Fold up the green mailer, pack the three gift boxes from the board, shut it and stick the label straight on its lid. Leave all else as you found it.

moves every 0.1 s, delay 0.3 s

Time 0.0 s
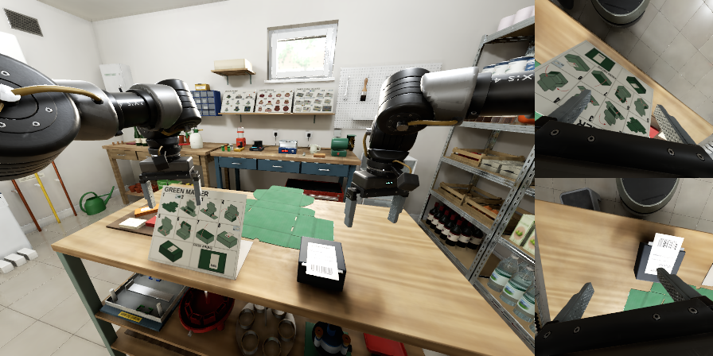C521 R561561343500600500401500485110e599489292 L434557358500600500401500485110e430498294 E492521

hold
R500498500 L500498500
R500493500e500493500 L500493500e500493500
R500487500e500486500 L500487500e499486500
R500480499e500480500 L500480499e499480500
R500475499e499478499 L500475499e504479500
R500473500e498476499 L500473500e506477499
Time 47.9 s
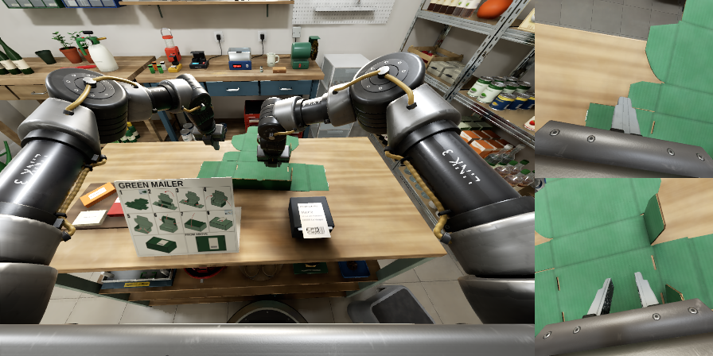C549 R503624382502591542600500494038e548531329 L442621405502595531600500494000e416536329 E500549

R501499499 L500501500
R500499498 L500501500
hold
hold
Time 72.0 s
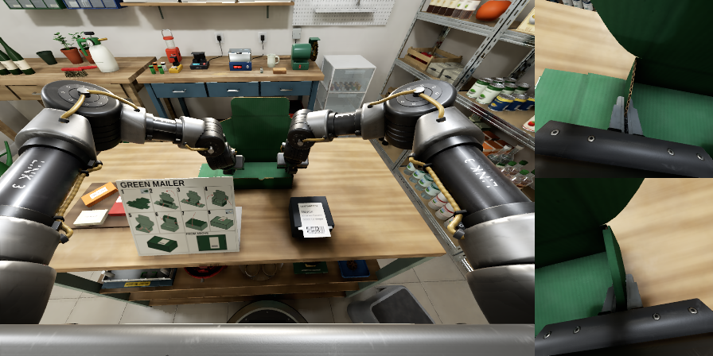C549 R520632384500589545600500500009e569541332 L462631387502580560600500497002e412541330 E500549

hold
L502503500499501500520
L502499498
L502487489
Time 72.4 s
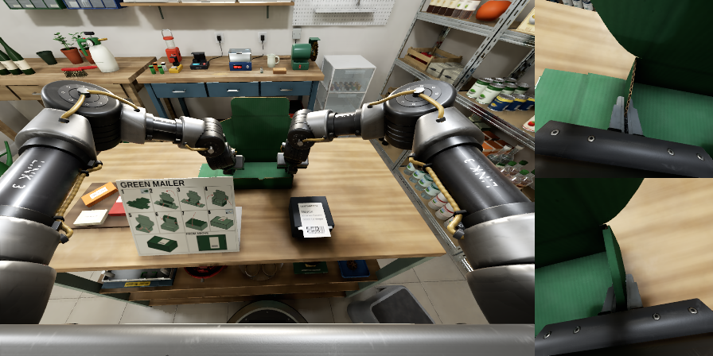C549 R520633384500589545600500500009e569541332 L462631387502580560600500497002e412541330 E500549

L500472481498500500490
L499465481496500500500
L498465482492499501500
L494478467479498501500
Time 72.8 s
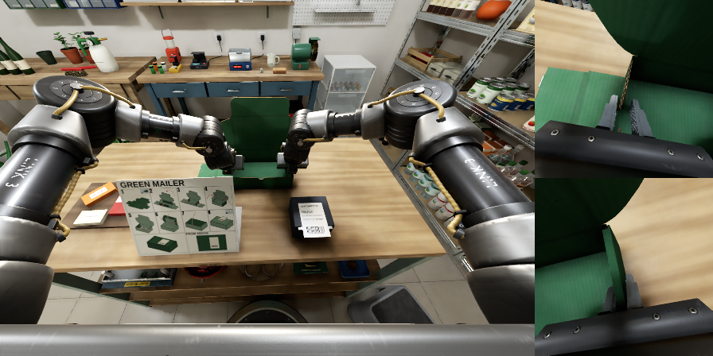C549 R520633384500590544600500501009e569541332 L462629384502580559600500496022e411539330 E500549

L490491448467496501500e493475492
L487498438461496500500e495484494
R500518503 L488497441462496500500
L493498462474497500500
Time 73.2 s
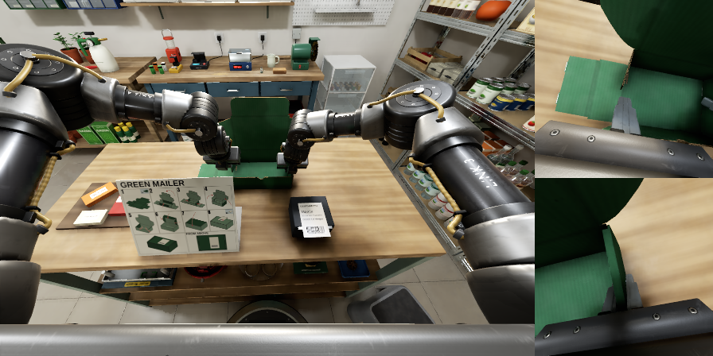C549 R520633384500590544600500501009e569541332 L461615373501588548600500498000e408527327 E500549

L498500485487499500500
L500502498
hold
hold
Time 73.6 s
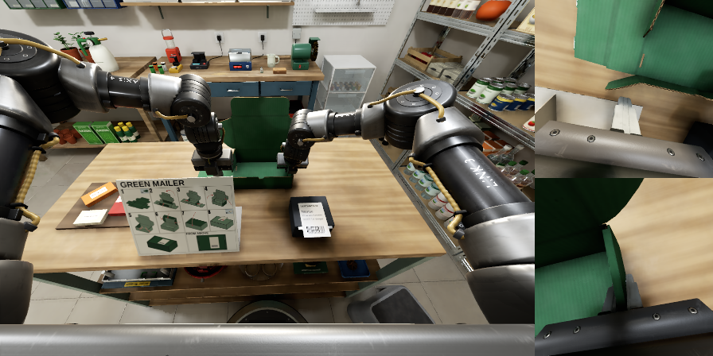C549 R520633384500590544600500501009e569541332 L457613350500600502600500503000e405522325 E500549

hold
hold
L500501503
hold
hold
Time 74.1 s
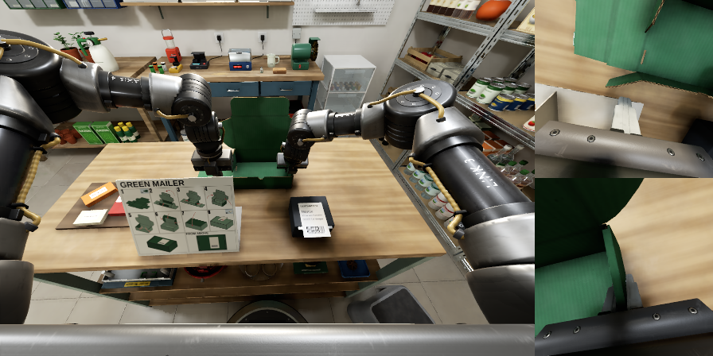C549 R520633384500590544600500501009e569541332 L457613349500600500600500503000e406523325 E500549

hold
L501514499500499500500
L502527496
L502536497
L501538500
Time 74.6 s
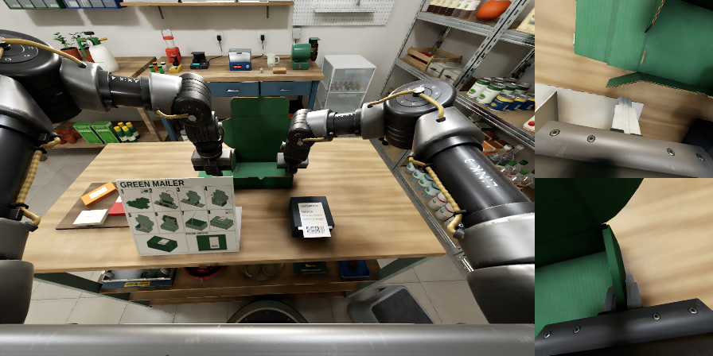C549 R520633384500590544600500501009e569541332 L457613349500600500600500503000e406522325 E500549

L501535502
L499528504
L491517514
L482509525
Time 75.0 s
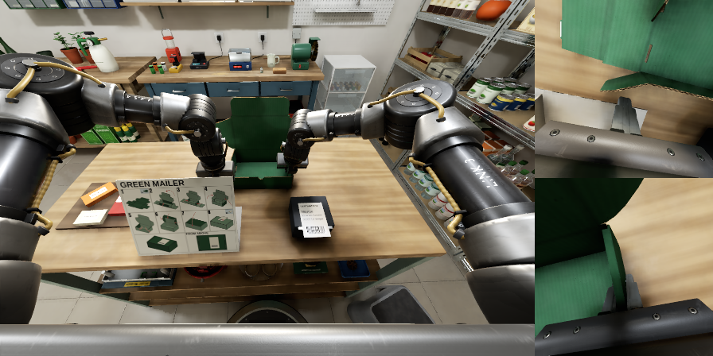C549 R520633383500590544600500501009e569541332 L457626347500600500600500504000e406531327 E500549

L483503534
L490500537e508498502
L502499538e520498505
L513499536500500498500e525500506
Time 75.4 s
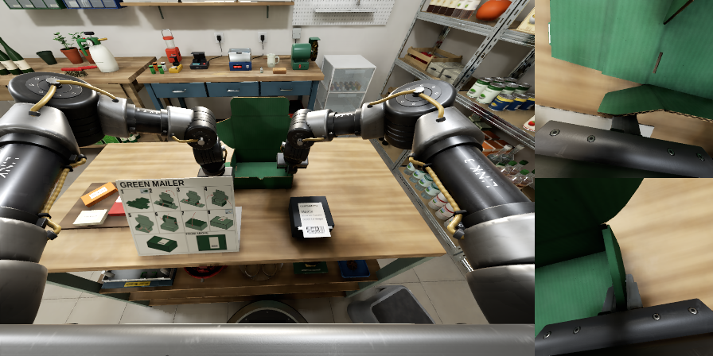C549 R519633384500590544600500501009e569541332 L455633351500600500600500503000e405537328 E500549

L524500529500500494500e520505505
L532501522500500490500
L536502511500500487500
L538502501501500486500
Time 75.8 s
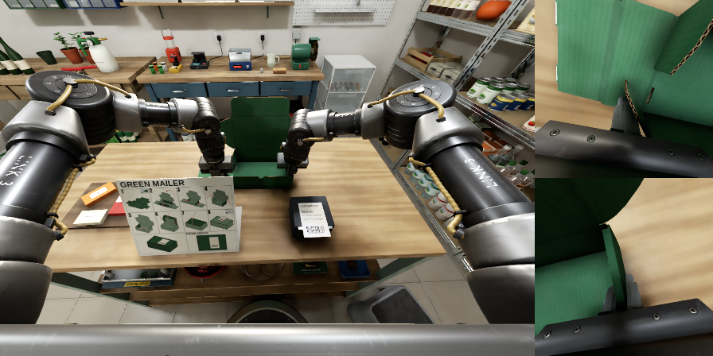C549 R520633384500590544600500500009e569541332 L453633366501600500600499503000e412537330 E500549

L531502491501500491500
L523502486500500496500
L513503489
L505503496
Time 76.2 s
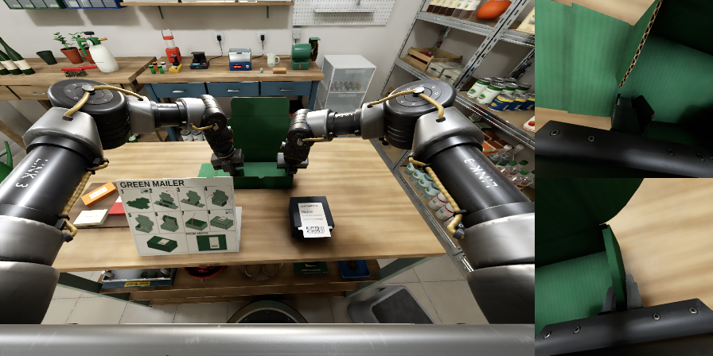C549 R520633383500590544600500500009e569541332 L467633371517598500598483503000e415541331 E500549

hold
L500502502
hold
hold
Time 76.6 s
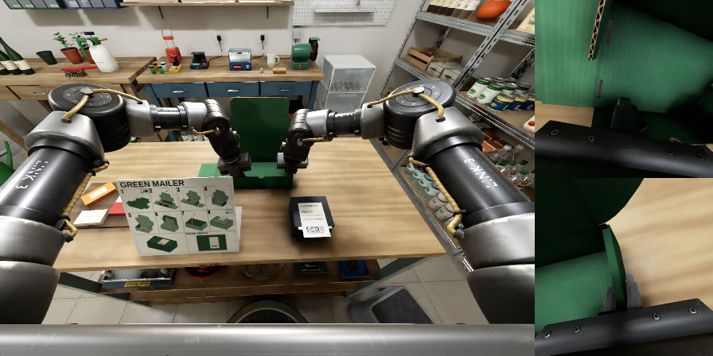C549 R519633384500590544600500501009e569541332 L474633366521598501598479503000e414542331 E500549

L493481505
L486460508
L481450512
L477457513499500501540
L463479515500500503540
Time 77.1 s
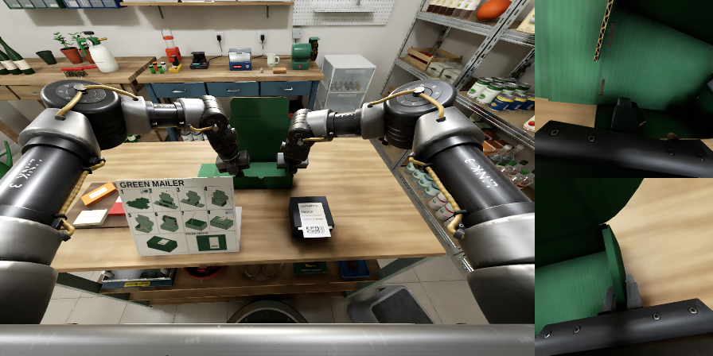C549 R519633383500590544600500501009e569541332 L472627366521598501598479503000e413540330 E500549

L449501514501500505540e479491492
L438516513501500506540
L434518513501500507540
L432519513501499508540
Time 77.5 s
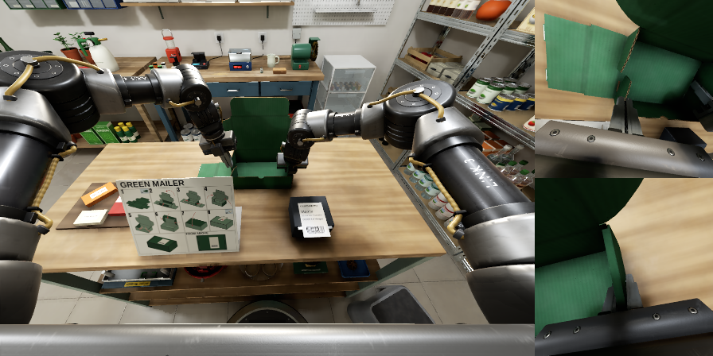C549 R519633384499590544600500501009e568541332 L459613371518598502598482503009e407529327 E500549

L433518513501499508527
L433519513501500508500
L439517512501500508500
L461511509
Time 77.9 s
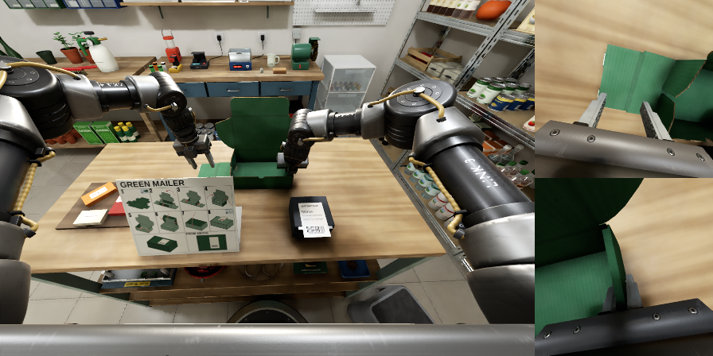C549 R520633383500590544600500501009e569541332 L432620375509600504600491503066e397530324 E500549

L484506505
L498503503500500501500
hold
hold
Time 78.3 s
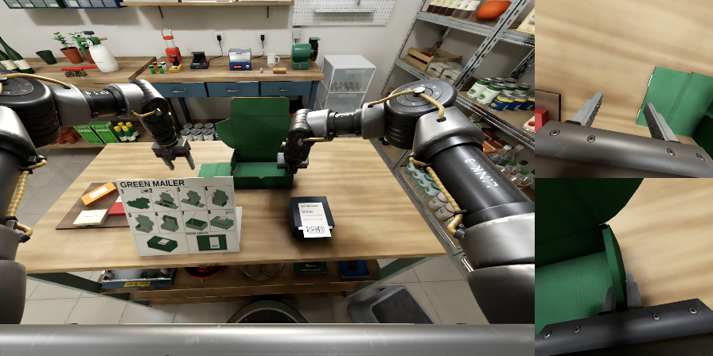C549 R520633383500590544600500501009e569541332 L411625378501600505600499503072e391533322 E500549

hold
L501517504500501500500
L500532505
L500532504
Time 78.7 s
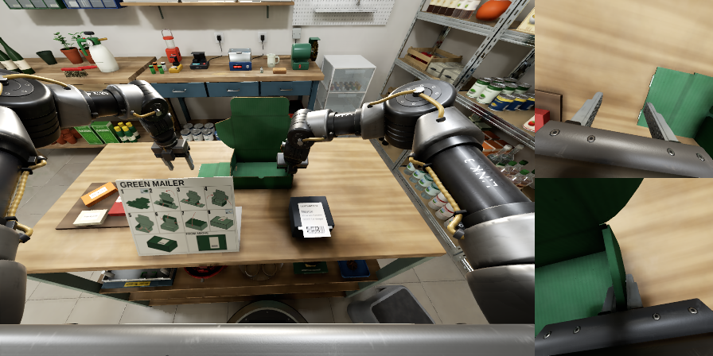C549 R519633383500590544600500501009e569541332 L411625378500600505600500503072e391533322 E500549

L501520504
L504509503
L506504502
L507502503
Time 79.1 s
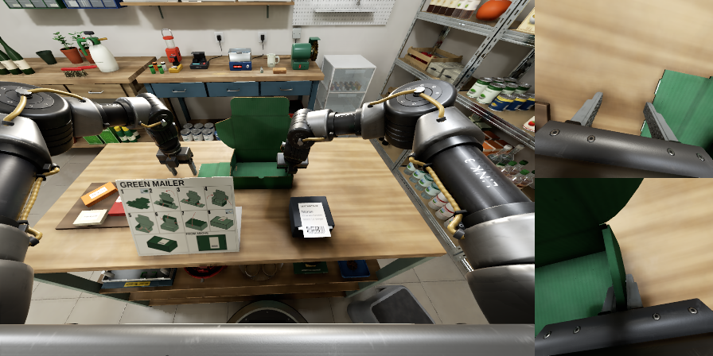C549 R520633383500590544600500501009e569541332 L411635379500600505600500503072e392539323 E500549

L507502503
L507501503
L507497503
L509488503502501499500
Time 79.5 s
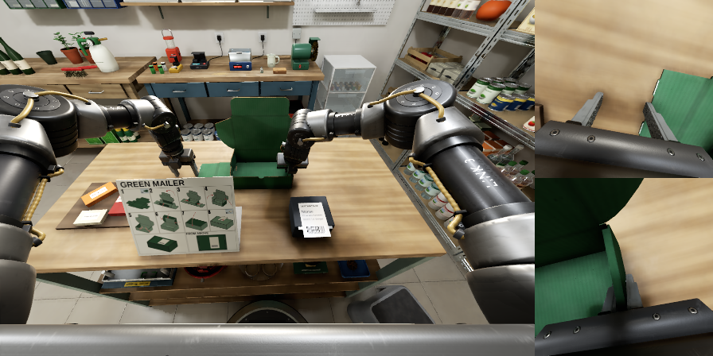C549 R520633384500590544600500501009e569541332 L413636379499600505600500503070e393540324 E500549

L511480503503501499500
L516477502505501499500
L520478502505500499500
L525482503506501498500
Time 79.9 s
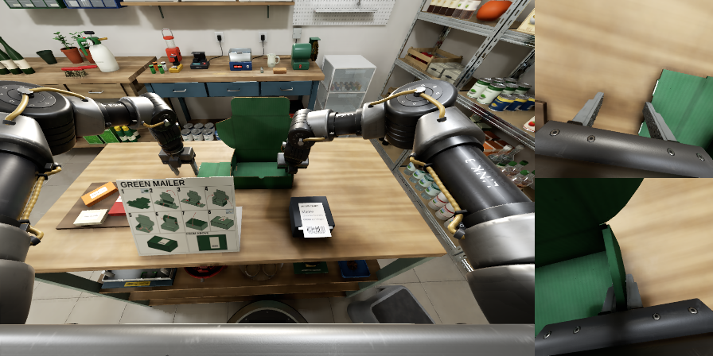C549 R520633383500590544600500501009e570541332 L413632379499600507600501503069e393538324 E500549

L528488503505501498500
L531495503505501499500
L533500503506501500500
L531490504508501500500
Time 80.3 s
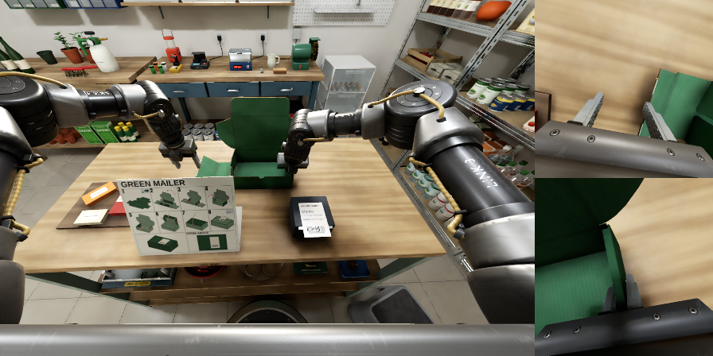C549 R520633384500590544600500501009e569541332 L419622380499599516600501503069e391532322 E500549

L531476504509500500500
R500518504 L532473504510500500500
L537479505510500500500
L540487507510500500500
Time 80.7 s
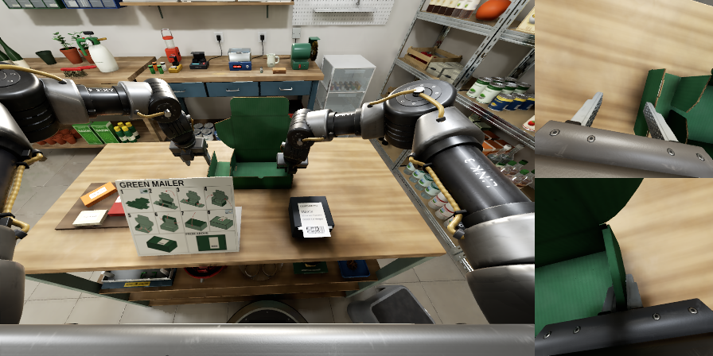C549 R519633383500590544600500501009e569541332 L431618379499597526600500503072e392530322 E500549

L542494508510500500500
L542501509510500500500
L542508508509500500500
L535513507506500500500
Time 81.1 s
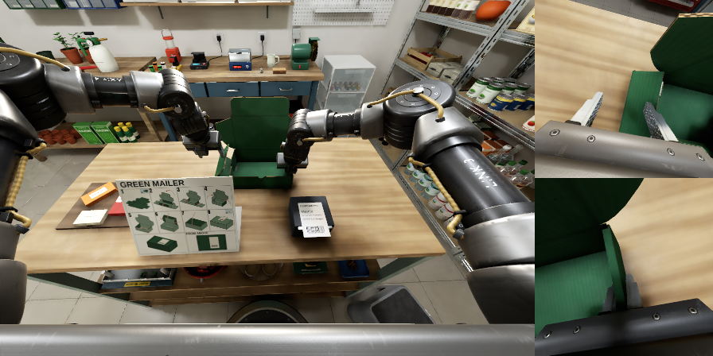C549 R519633384500590544600500500009e569541332 L444609380499592538600500503072e398525323 E500549

L526514506
R500518504 L515510505
L506506504
L501504504
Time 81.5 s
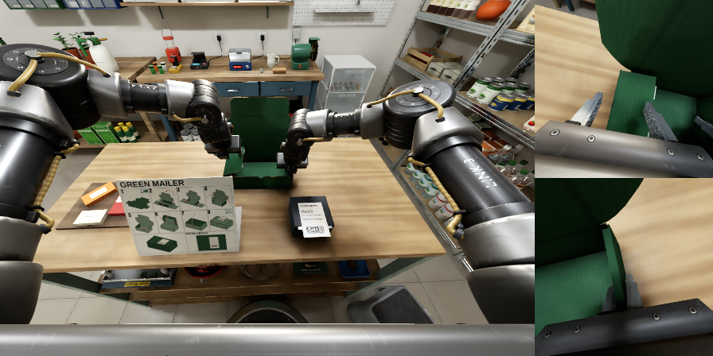C549 R519633384500590544600500500009e568541332 L461611382499587550600500503072e410527328 E500549

hold
hold
hold
L500509505500501501479
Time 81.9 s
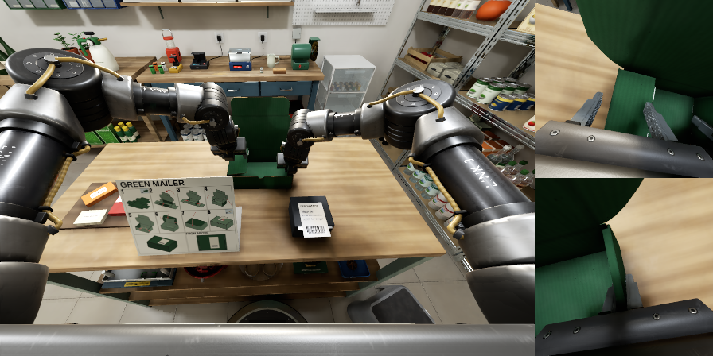C549 R520633384500590544600500500009e569541332 L465613383499586550600499503072e414529329 E500549

L501515506500502501468
L503519506
L503519504499500500462
L502519503
L499519503500500500479
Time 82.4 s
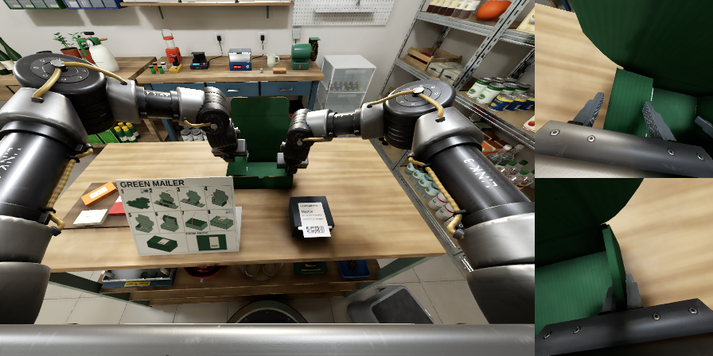C549 R520633384500590544600500500009e569541332 L465616384499586550600500501061e414530329 E500549

L498520502
L500522502499501499490e499509501
L498520502499500500487e500508501
L497521502
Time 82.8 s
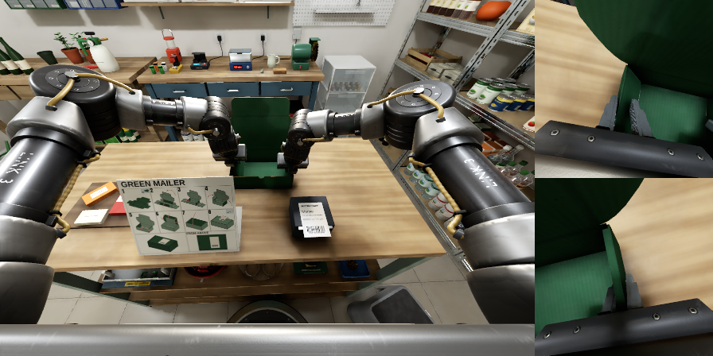C549 R520633384500590544600500500009e569541332 L464622384499586551600501502022e415535330 E500549

L498521502
L498520502
L499521503
L499521503
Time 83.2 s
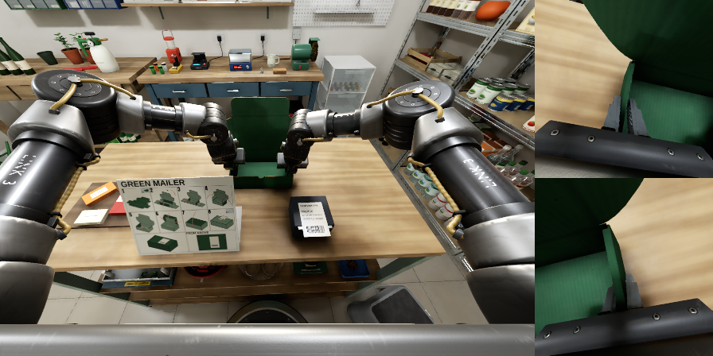C549 R520633384500590544600500500009e569541332 L463625385499586552600500501012e413536331 E500549

L500520503498500500497
L499519502
L499519502
L499520503
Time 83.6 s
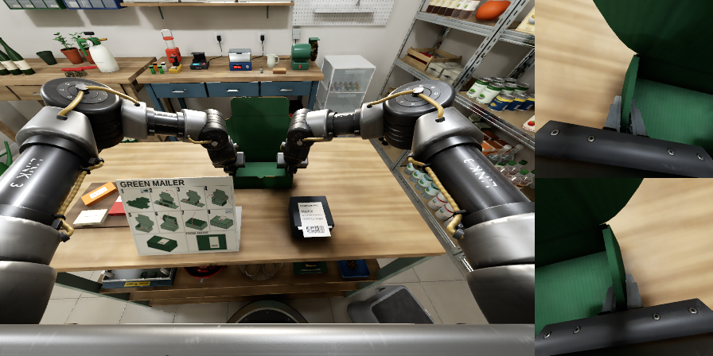C549 R520633384500590544600500500009e568541332 L462629384499586551600500501011e413540331 E500549

L500520503
L500519504
L500518504
hold
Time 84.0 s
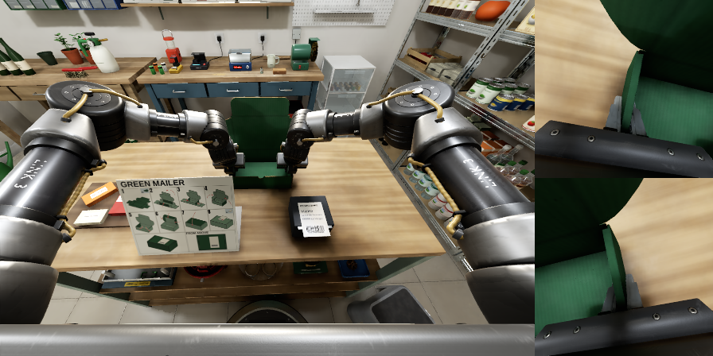C549 R519633384500590544600500500009e568542333 L462631384499588548600500502010e413541331 E500549

hold
hold
hold
L500518505504501500504
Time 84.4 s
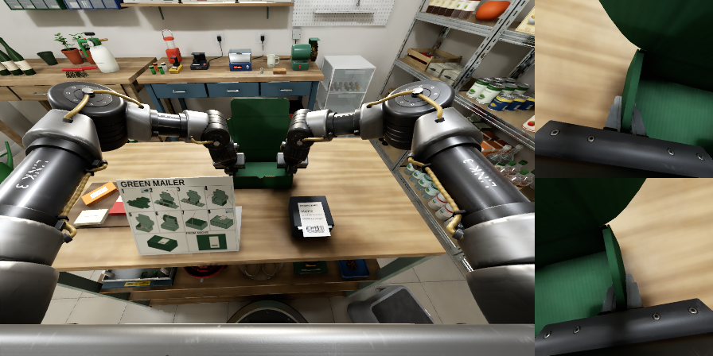C549 R519633384500590544600500500009e568542333 L462632384499588547600500502010e414541331 E500549

hold
L500519505
L500519505
L499520505
L499520506506501501497
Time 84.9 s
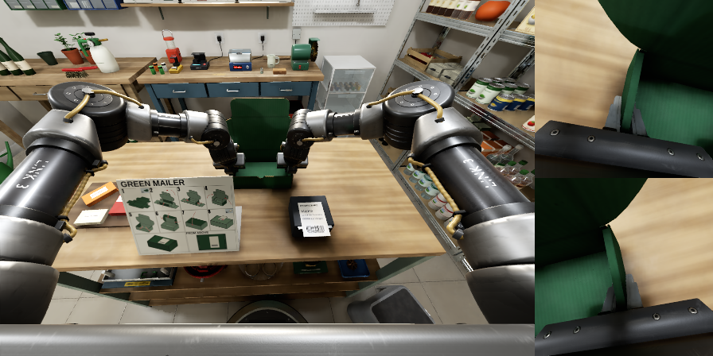C549 R519633384500590544600500500009e568542333 L462632384499588547600500502014e414541331 E500549

L499520506
hold
hold
hold
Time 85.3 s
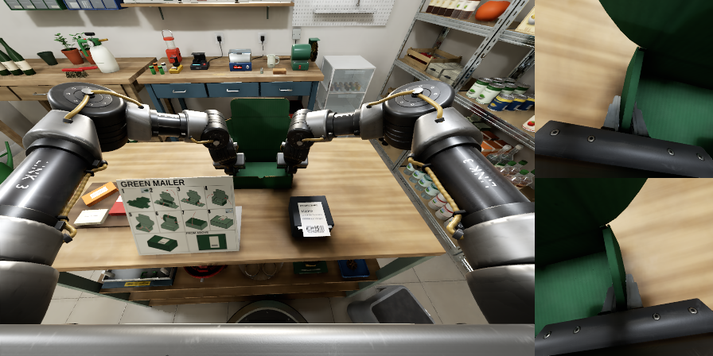C549 R519633384500590544600500500009e568542333 L462632384500589545600499501014e414542331 E500549

hold
hold
R500512504 L499513506507500500497
R500507504 L499507506
R500504505 L500504507
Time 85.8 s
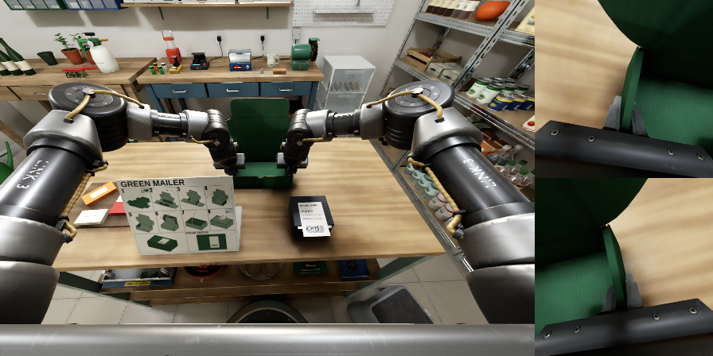C549 R519633384500590544600500500009e568542333 L462632384499589545600500501011e414542331 E500549

R500503503 L500502506506501500500
R502503497 L502503500
R504505491504500499500 L504504494504501500500
R504506489 L504505492
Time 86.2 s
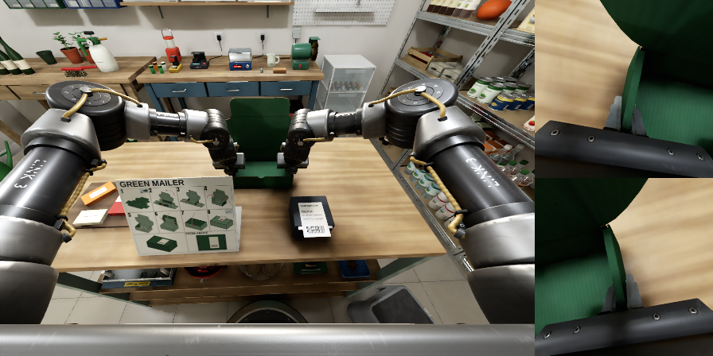C549 R520632383500589545600500500009e569541332 L462632383499589545600500502010e413541330 E500549

R503506492 L503505494503501500500
hold
L501506500
hold
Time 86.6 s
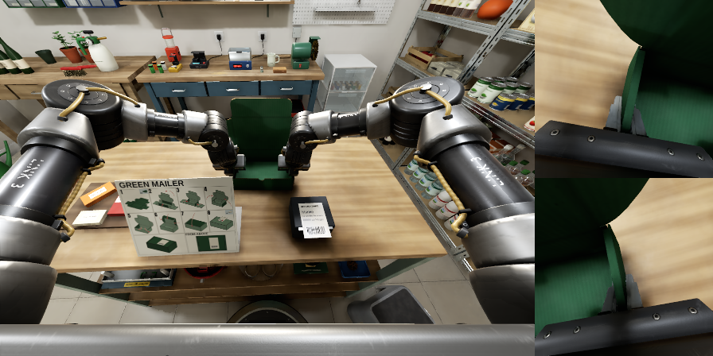C549 R521631380501588548600500499009e571540331 L463631380500588548600500500010e413540329 E500549

hold
R500504500502499500518 L501503500502500500518
R500501500 L501500500
R500498500 L501497501
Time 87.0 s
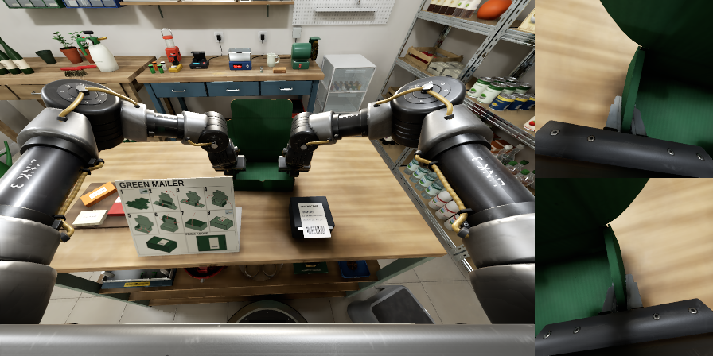C549 R521631379501588548600500499009e571540331 L463631380500588548600500500010e413540330 E500549

R500493500 L501492501
R500478498e500481498 L500476499
R501461497 L500460496
R504450494 L497450494e493462492
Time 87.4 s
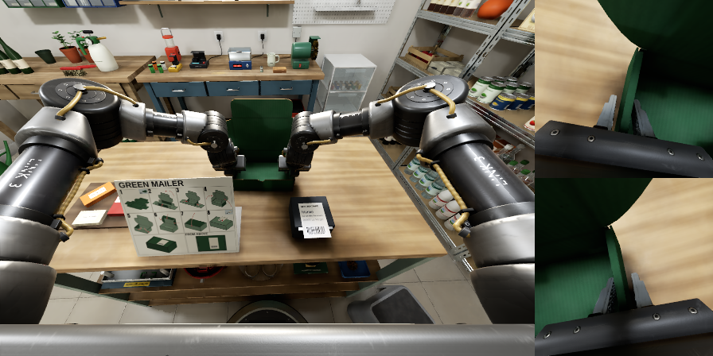C549 R521630379501587549600500499027e571539330 L463630379500587549600500500028e412539329 E500549

R507451492 L493452492500500500540
R508464494 L483464491498500500540
R505480497 L470483487496499500540
R502493500 L453497484494499500530
